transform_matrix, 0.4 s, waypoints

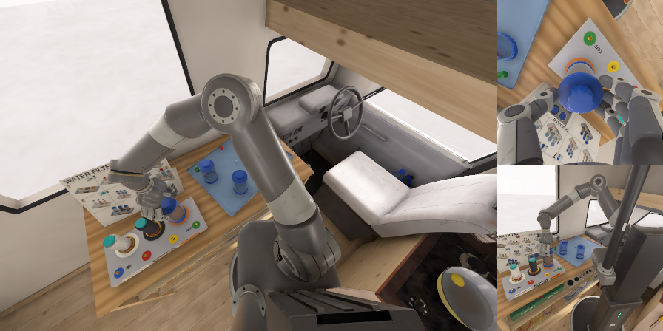R 279 502 198, -1 0 -100, -96 27 1, 78, tips 0 -51 176, 30 41 178, 0 51 178, -30 40 178. Base. Camera 10 154 898, 55 -2 -84, -5 -100 0
matrix: -0.275 -0.961 -0.008 0.279 -0.961 0.275 0.001 0.502 0.001 0.008 -1.000 0.198; gripper: 0.078; thumb: 0.000 -0.051 0.176; index: 0.030 0.041 0.178; middle: 0.000 0.051 0.178; ring: -0.030 0.040 0.178
base: 0.000 0.000 0.000

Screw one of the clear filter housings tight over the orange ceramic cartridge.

matrix: -0.894 -0.448 0.000 0.278 -0.448 0.894 0.010 0.502 -0.004 0.009 -1.000 0.198; gripper: 0.063; thumb: 0.000 -0.037 0.175; index: 0.030 0.034 0.177; middle: 0.000 0.043 0.178; ring: -0.030 0.033 0.177
